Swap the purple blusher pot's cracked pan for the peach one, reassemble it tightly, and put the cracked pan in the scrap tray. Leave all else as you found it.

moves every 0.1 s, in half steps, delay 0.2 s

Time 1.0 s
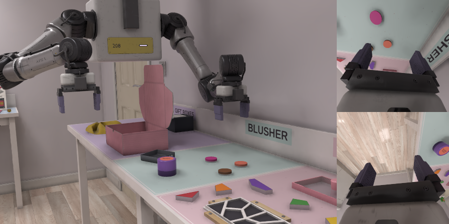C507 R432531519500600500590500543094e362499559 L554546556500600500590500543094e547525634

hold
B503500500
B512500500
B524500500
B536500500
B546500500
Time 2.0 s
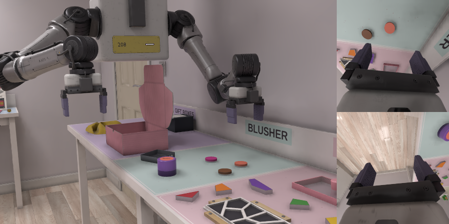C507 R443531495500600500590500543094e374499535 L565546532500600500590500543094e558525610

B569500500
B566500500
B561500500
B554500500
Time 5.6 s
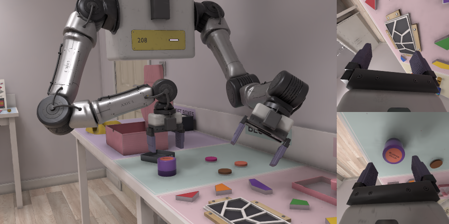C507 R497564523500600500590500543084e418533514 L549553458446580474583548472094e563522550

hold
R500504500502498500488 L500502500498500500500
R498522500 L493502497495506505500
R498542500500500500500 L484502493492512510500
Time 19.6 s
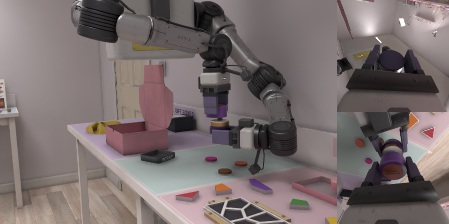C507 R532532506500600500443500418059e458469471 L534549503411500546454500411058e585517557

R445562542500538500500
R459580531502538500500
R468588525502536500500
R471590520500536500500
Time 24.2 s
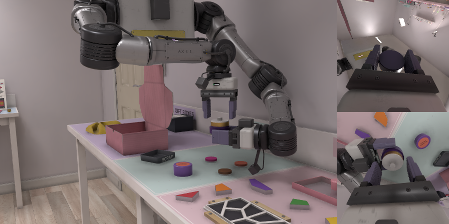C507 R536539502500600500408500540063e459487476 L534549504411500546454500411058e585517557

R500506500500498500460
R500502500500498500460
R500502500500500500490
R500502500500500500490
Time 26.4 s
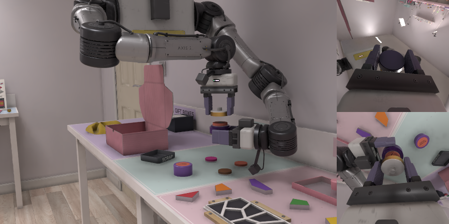C507 R536534502500600500408500539052e459484475 L534549504411500546454500411058e585517557

R475494497
R446490495
R419498492e425492482
R413516491e416498486
R419542492
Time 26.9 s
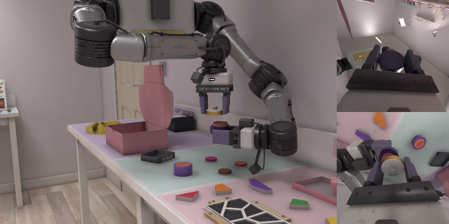C507 R527534501500600499408500539052e450483473 L534549503411500546454500411058e585516557

R434568495
R446584497
R454590497
R458592496
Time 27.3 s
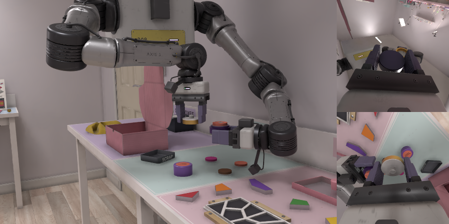C507 R512546500500600500408500539052e436488473 L534549504411500546454500411058e585516557

R458592496500502500500
R462590495
R467590497
R475582499
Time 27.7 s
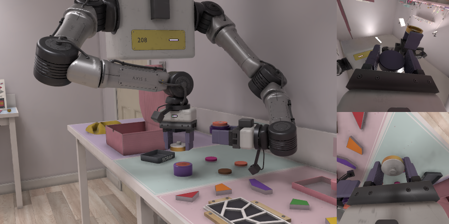C507 R504563499500600500408500540052e428496477 L534549504411500546454500411058e585516557

R485570499
R494554499
R498540498
R500522498
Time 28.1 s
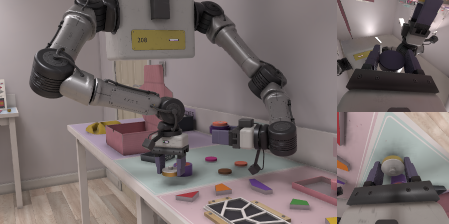C507 R500579499500600500408500540052e426503481 L534549504411500546454500411058e585516557

R502512500500500500512
hold
hold
R500502500
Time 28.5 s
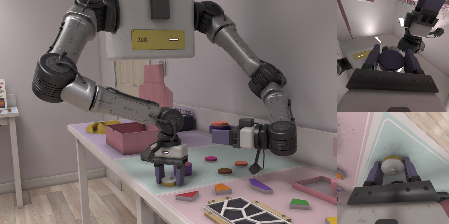C507 R500584499500600500408500540054e427504482 L534549503411500546454500411058e585516557

hold
hold
hold
R500490500
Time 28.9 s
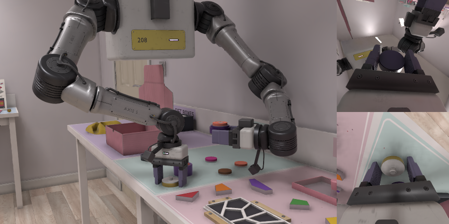C507 R500584499500600500408500540064e427505482 L534549504411500546454500411058e585516557

R500478500500500500490
R502454500e497474484
R506434501
R518414500
R529404502
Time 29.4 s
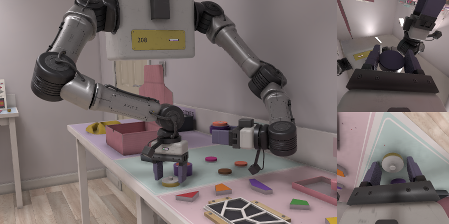C507 R500577499500600500408500540057e427500480 L534549504411500546454500411058e585516557

R540400504
R546400503
R548402505
R550404504
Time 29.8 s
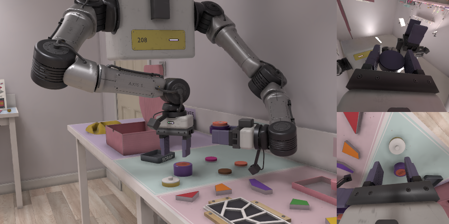C507 R508555500500600500408500540054e432492475 L534549504411500546454500411058e585516557

R560414506
R573428506
R583456508e584474499
R586480509e585484507
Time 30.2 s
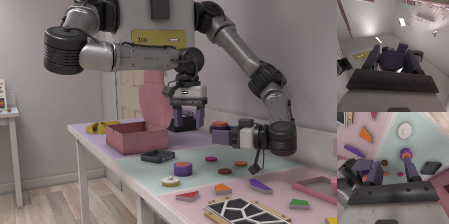C507 R520537501500600500408500540054e444485473 L534549503411500546454500411058e585516557

R573496508e570498512
R554500505
R529500502
hold
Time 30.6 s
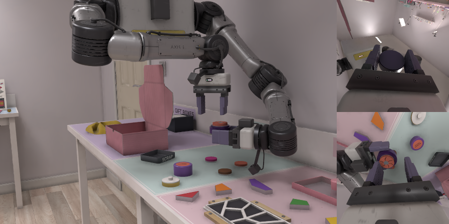C507 R534534502499600500408499540054e459483475 L534549504411500546454500411058e585517557

hold
hold
R500514498
R500528498
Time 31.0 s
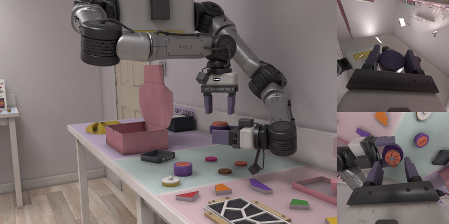C507 R537534502500600500408500540054e460483475 L534549504411500546454500411058e585517557

R498534500
R498532500
R500524500
R500514500500500500497
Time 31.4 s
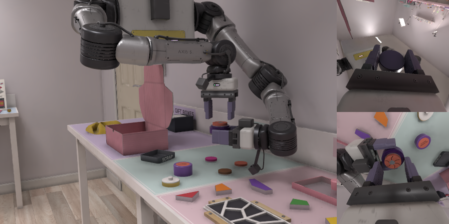C507 R536540502500600500408500540054e459486476 L534549504411500546454500411058e585517557

R500504500500498500500
R500502500500498500496
hold
R500500500500500500497
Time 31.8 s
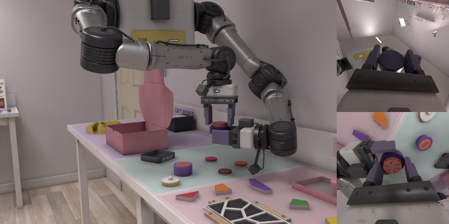C507 R536542502500600500408500539050e459487476 L534549504411500546454500411058e585517557

hold
R500500500500500500497
hold
R500500500500500500497
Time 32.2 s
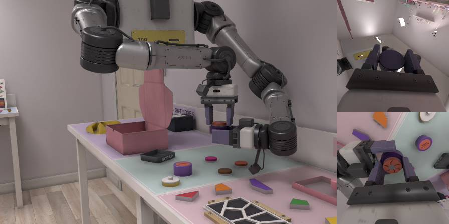C507 R536542502500600500408500539044e460487476 L534549504411500546454500411058e585517557

hold
hold
R500492500500500500497
R498482502500502500500
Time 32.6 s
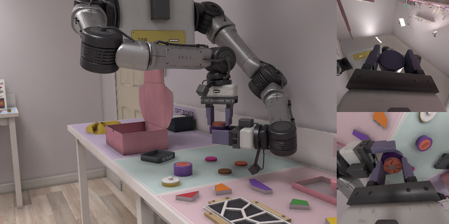C507 R536542502500600500408500539041e460487476 L534549504411500546454500411058e585517557

R493466516500510500496
R485458538500520500508
R475472566500528500500
R464498587500532500500
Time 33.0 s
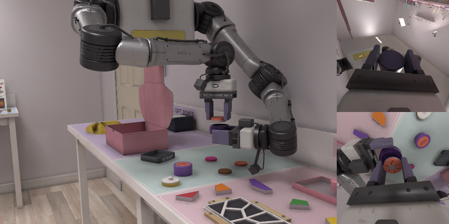C507 R534535508500600500412500548041e459486476 L534549503411500546454500411058e585517557

R464532593500536500500
R466556586502536500500
R468574576502536500500
R471582567500536500500
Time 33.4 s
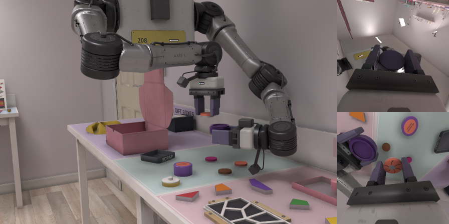C507 R528541524500600500425500566041e459495480 L534549504411500546454500411058e585517557

R472586565500536500500
R475588566500536500500
R474588564500536500500
R475588558500534500500
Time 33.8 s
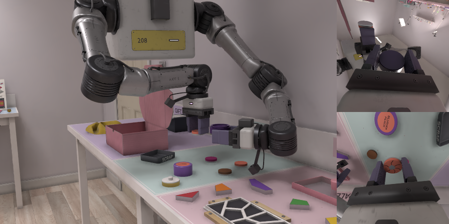C507 R522558538500600500445500583041e457510488 L534549503411500546454500411058e585517557

R480584543500526500500e484548542
R487578527500516500500
R496562513500508500500
R499544504
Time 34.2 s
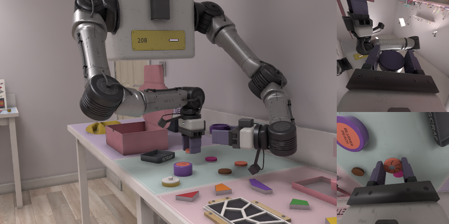C507 R518576547500600500462500592041e454521498 L534549504411500546454500411058e585516557

R500526500
R500514498500500500512
R500506500
hold
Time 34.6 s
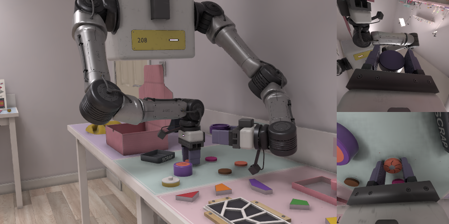C507 R517583548500600500463500593041e453523500 L534549503411500546454500411058e585516557

hold
hold
hold
hold
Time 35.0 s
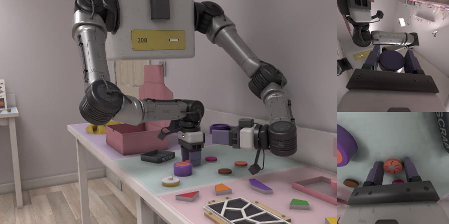C507 R517583548500600500463500593053e453523500 L534549504411500546454500411058e585516557

hold
R500490500
R502476500
R509456496500498500500
R523444493500494500500
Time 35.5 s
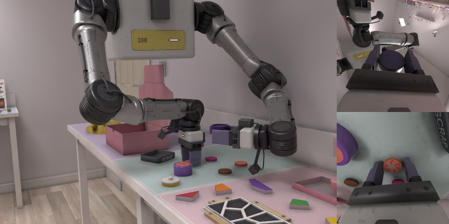C507 R518581548500600500463500593053e453523500 L534549504411500546454500411058e585516557

R554452487500486500500
R582472481500480500500
R602488477500478500500
R607498476500476500500
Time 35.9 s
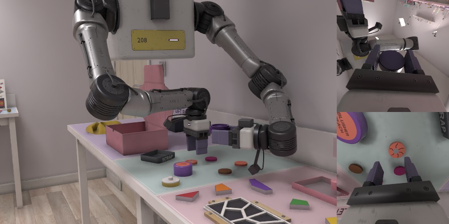C507 R530572545500600500453500588053e462518498 L534549504411500546454500411058e585516557

R607502474500476500500
R601502475500478500500
R585500479500482500500
R568500484500484498500
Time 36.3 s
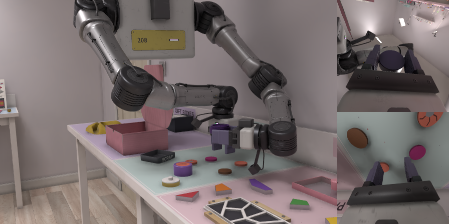C507 R550572540499600500441500580053e479513502 L534549504411500546454500411058e585516557

R537500491
R514500497
R500502500500500500500e504494497
hold
